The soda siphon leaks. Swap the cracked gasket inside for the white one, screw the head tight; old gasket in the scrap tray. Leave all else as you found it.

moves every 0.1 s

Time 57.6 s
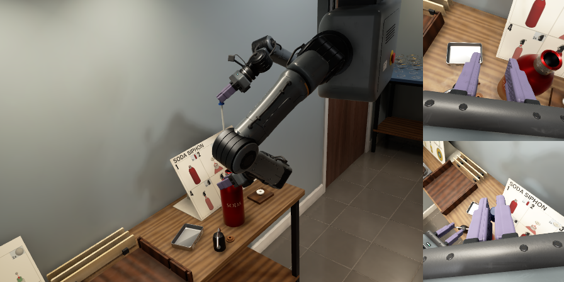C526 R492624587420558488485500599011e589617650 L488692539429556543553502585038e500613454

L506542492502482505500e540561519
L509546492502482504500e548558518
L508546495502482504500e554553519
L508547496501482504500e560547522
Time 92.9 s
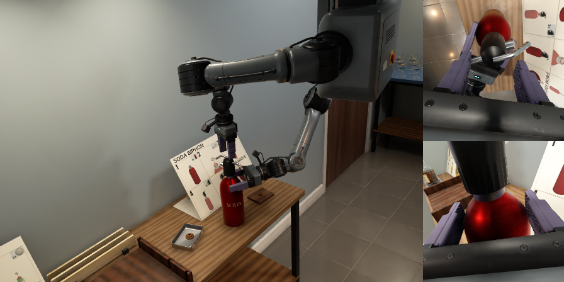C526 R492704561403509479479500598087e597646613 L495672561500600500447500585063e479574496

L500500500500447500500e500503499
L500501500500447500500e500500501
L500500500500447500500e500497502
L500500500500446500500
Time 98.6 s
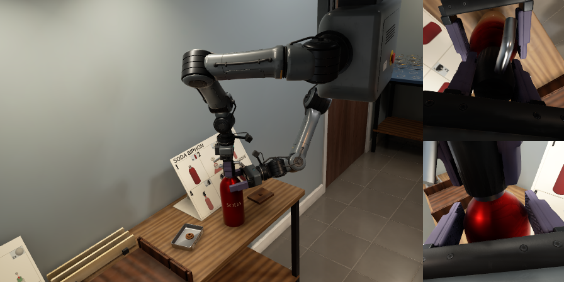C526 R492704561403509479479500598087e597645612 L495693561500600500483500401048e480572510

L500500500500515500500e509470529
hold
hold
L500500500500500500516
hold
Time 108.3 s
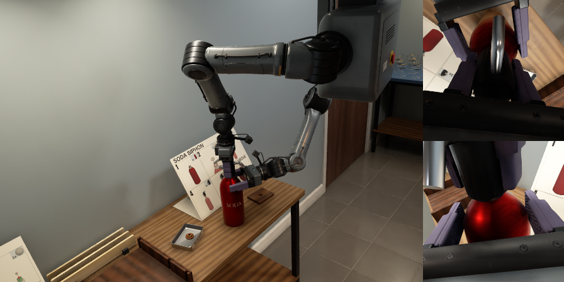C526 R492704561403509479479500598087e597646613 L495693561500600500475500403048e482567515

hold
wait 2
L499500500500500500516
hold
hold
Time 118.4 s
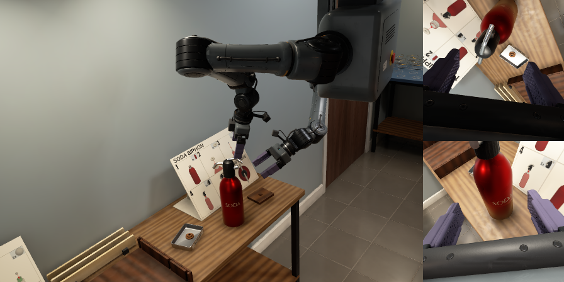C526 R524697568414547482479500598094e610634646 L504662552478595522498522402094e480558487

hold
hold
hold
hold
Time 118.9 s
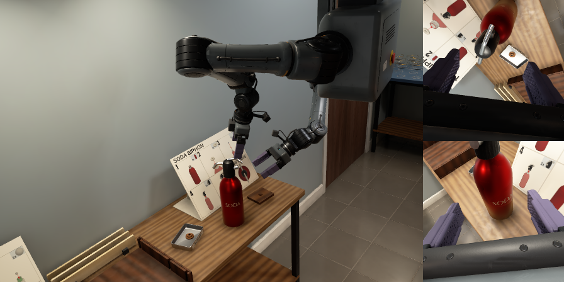C526 R524697568413547482479500598094e610634646 L504662552478595522498522402094e480558487

done
